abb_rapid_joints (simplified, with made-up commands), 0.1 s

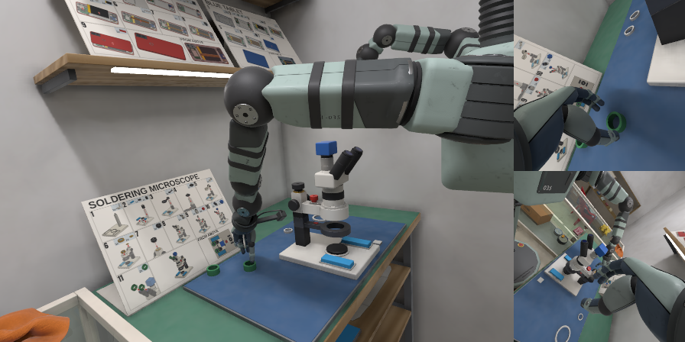R joints 159 56 46 104 60 -60 -113, 397 -243 413, -1 0 -100, 9 100 0, 38, tips 13 14 105, 20 64 105, 5 64 105, -8 34 55. L joints 104 26 33 88 8 7 -56, 576 148 57, 0 0 -100, -86 51 0, 48, tips 12 -9 105, 20 -70 105, 5 -69 105, -9 -34 55. Torso joints 782. Base. Camera 41 677 420, 65 -74 -18, -76 -65 -11
T_ROB_R: MoveAbsJ [158.9,56.0,46.4,103.5,60.5,-60.5,-112.8], v10, fine, tool0;
T_ROB_R: g_MoveTo 38.1;
T_ROB_R: Set_thumb [12.8,13.7,104.6];
T_ROB_R: Set_index [19.7,64.3,105.1];
T_ROB_R: Set_middle [5.3,64.4,105.4];
T_ROB_R: Set_ring [-8.3,34.0,55.4];
T_ROB_L: MoveAbsJ [103.8,25.7,32.7,88.4,8.2,6.9,-56.0], v10, fine, tool0;
T_ROB_L: g_MoveTo 48.0;
T_ROB_L: Set_thumb [12.0,-8.8,104.7];
T_ROB_L: Set_index [20.1,-69.6,105.1];
T_ROB_L: Set_middle [5.1,-69.3,105.2];
T_ROB_L: Set_ring [-8.5,-34.2,55.1];
Set_torso [781.8];
Set_base [0.0,0.0,0.0];

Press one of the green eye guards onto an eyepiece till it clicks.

T_ROB_R: g_MoveTo 38.0;
T_ROB_R: Set_thumb [12.7,12.9,104.6];
T_ROB_R: Set_index [19.8,64.2,105.1];
T_ROB_R: Set_middle [5.3,64.4,105.3];
T_ROB_R: Set_ring [-8.3,34.1,55.2];
T_ROB_L: g_MoveTo 48.2;
T_ROB_L: Set_thumb [12.1,-8.6,104.7];
T_ROB_L: Set_index [20.1,-69.1,105.1];
T_ROB_L: Set_middle [5.1,-69.4,105.2];
T_ROB_L: Set_ring [-8.5,-34.2,55.2];
Set_base [0.1,0.0,0.0];
